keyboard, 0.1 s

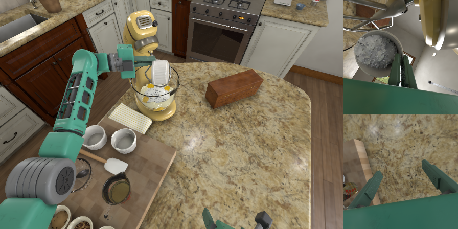R 150 555 13, 3 91 41, 90 16 -41, 104. L -58 386 529, 96 13 25, 6 -97 25, 6. Base. Camera 1641, 0 82 58, 100 0 0

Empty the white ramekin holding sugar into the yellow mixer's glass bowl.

L> a3 l2 x6
